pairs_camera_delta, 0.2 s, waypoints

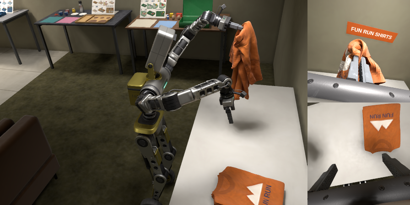R 424 65 1463, 32 82 48, -30 57 -77, 110. L 503 -432 1558, 91 34 -22, -39 55 -74, 5. Base. Camera 2133, -9 -82 -57

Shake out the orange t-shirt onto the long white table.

R: position x=+1 y=-1 z=+1 rotation rx=-0.1 ry=+0.0 rz=+0.1 | L: position x=+9 y=+69 z=+50 rotation rx=-0.1 ry=-0.1 rz=+0.0 grip=-5 | base forward=+0 left=+0 turn_left=+0.0
